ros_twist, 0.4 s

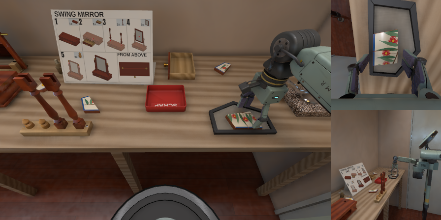R 585 -297 56, 0 0 -100, 99 10 0, 83. Base. Head 0 49. Camera 234 0 476, 66 0 -75, 0 -100 0

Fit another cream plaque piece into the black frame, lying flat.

twist: {linear: {x: 0.032, y: 0.175, z: 0.042}, angular: {x: -0.01, y: -0.01, z: -0.68}}
gripper: {position: 0.109}
cmd_vel: {linear: {x: 0.000, y: 0.000}, angular: {z: 0.000}}
head: {pan: 0.00, tilt: 0.00}
